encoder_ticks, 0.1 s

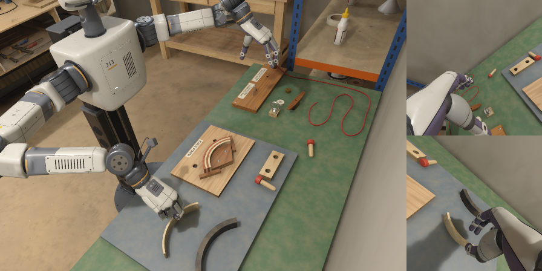R joints 110 67 -120 111 -117 50 -127, 567 -322 93, 1 0 -100, 100 3 1, 26, tips 15 27 124, 24 67 125, 6 68 125, -10 40 66, -21 39 60. L joints 90 46 -58 102 66 -98 47, 585 220 298, 0 0 -100, -100 0 0, 96, tips 15 12 123, 21 -106 124, 4 -106 125, -13 -107 122, -28 -104 102. Torso joints 695. Base. Camera 950 -604 831, -44 56 -70, 84 54 -10
3304,2811,683,3306,721,2617,608,26,15,27,124,24,67,125,6,68,125,-10,40,66,-21,39,60,3069,2569,1388,3208,2800,933,2587,96,15,12,123,21,-106,124,4,-106,125,-13,-107,122,-28,-104,102,695,0,0,2048

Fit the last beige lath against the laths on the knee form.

3285,2816,678,3286,719,2596,593,26,15,27,124,24,68,125,6,68,125,-10,40,66,-21,39,60,3069,2569,1388,3208,2800,933,2586,96,15,12,123,21,-106,124,4,-106,125,-13,-107,122,-28,-104,102,695,0,0,2048
